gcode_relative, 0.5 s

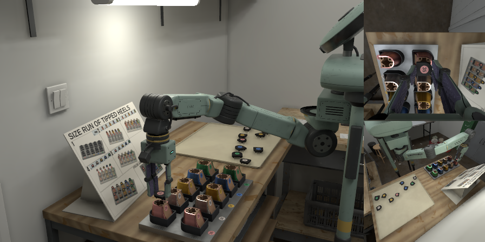R 580 526 965, 0 0 -100, 100 1 0, 35. Base. Camera 83 1337 1451, 44 -85 -29, -89 -46 -2

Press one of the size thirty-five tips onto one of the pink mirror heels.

G91 G1 X0.1 Y5.1 Z-12.1 A0.0 B0.0 C0.0 S25.0
